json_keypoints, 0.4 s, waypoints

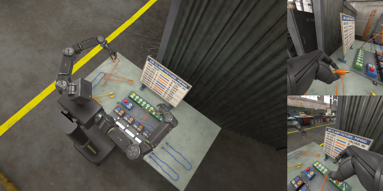R 372 -421 435, -15 55 -82, 97 26 0, 14, tips 12 21 104, 13 58 105, 6 36 63, -9 34 55, -18 33 50. L 579 183 254, -47 -53 -71, -75 66 0, 2, tips 9 -29 104, 14 -48 105, 5 -38 53, -9 -36 47, -18 -35 42. Base. Camera -124 -540 1652, 38 19 -90, 62 -78 10
{"right": {"points": [390.4, -487.1, 533.4, 355.8, -425.0, 435.3, 388.3, -416.3, 435.1], "thumb": [12.4, 20.9, 104.4], "index": [13.0, 58.2, 105.0], "middle": [5.6, 36.1, 62.7], "ring": [-8.6, 33.6, 55.3], "little": [-18.3, 32.8, 50.0]}, "left": {"points": [635.1, 246.3, 338.8, 570.7, 190.5, 253.6, 587.3, 175.9, 253.5], "thumb": [8.5, -28.6, 103.9], "index": [14.3, -48.5, 105.1], "middle": [5.1, -38.3, 52.5], "ring": [-8.6, -35.6, 46.7], "little": [-18.5, -35.1, 42.5]}, "base": [0.0, 0.0, 0.000]}

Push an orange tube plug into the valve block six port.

{"right": {"points": [390.2, -487.2, 533.4, 355.7, -425.1, 435.3, 388.1, -416.4, 435.2], "thumb": [12.3, 21.0, 104.4], "index": [12.9, 58.6, 105.0], "middle": [5.6, 36.1, 62.8], "ring": [-8.7, 33.6, 54.6], "little": [-18.0, 33.2, 49.5]}, "left": {"points": [628.4, 255.3, 439.7, 573.8, 190.2, 354.3, 590.9, 179.0, 354.3], "thumb": [17.1, -56.7, 90.9], "index": [18.2, -22.4, 91.2], "middle": [5.0, -38.3, 52.4], "ring": [-8.7, -35.7, 46.7], "little": [-18.3, -35.1, 42.4]}}
